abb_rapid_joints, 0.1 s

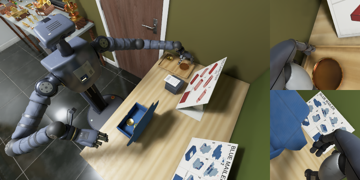R joints 48 68 -29 127 72 -66 21, 495 -236 274, 22 13 -97, 84 47 25, 35, tips 15 22 124, 23 72 125, 6 72 125, -10 40 66, -21 39 60. L joints 37 58 -17 54 42 -58 21, 567 689 62, 0 1 -100, -77 -64 -1, 96, tips 15 12 123, 24 -106 124, 6 -107 125, -10 -40 66, -21 -39 59. Torso joints 661. Base. Camera 778 -205 969, -39 37 -84, 79 60 -9
T_ROB_R: MoveAbsJ [47.6,68.5,-29.3,127.0,72.1,-66.1,21.4], vmax, fine, tool0;
T_ROB_R: g_MoveTo 34.9;
T_ROB_R: Set_thumb [14.6,21.9,124.2];
T_ROB_R: Set_index [23.3,71.6,125.4];
T_ROB_R: Set_middle [6.1,71.9,125.0];
T_ROB_R: Set_ring [-9.8,40.1,65.8];
T_ROB_R: Set_little [-21.3,39.2,59.6];
T_ROB_L: MoveAbsJ [37.4,57.6,-16.7,53.9,41.9,-58.3,21.2], vmax, fine, tool0;
T_ROB_L: g_MoveTo 96.0;
T_ROB_L: Set_thumb [15.1,11.9,122.9];
T_ROB_L: Set_index [23.8,-105.9,124.2];
T_ROB_L: Set_middle [6.4,-106.7,125.4];
T_ROB_L: Set_ring [-10.2,-40.3,65.8];
T_ROB_L: Set_little [-21.3,-39.3,59.2];
Set_torso [660.7];
Set_base [0.0,0.0,0.0];

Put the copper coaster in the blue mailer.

T_ROB_R: Set_thumb [14.8,21.8,124.2];
T_ROB_R: Set_index [23.3,71.7,125.4];
T_ROB_R: Set_middle [6.1,72.0,124.9];
T_ROB_R: Set_ring [-9.8,40.2,65.3];
T_ROB_R: Set_little [-21.1,39.3,59.6];
T_ROB_L: MoveAbsJ [36.4,56.1,-16.9,52.0,41.2,-55.7,21.3], vmax, fine, tool0;
T_ROB_L: Set_thumb [15.2,11.3,123.5];
T_ROB_L: Set_index [23.7,-105.6,124.3];
T_ROB_L: Set_middle [6.4,-107.4,125.4];
T_ROB_L: Set_ring [-10.3,-40.3,65.8];
T_ROB_L: Set_little [-21.7,-39.1,59.3];
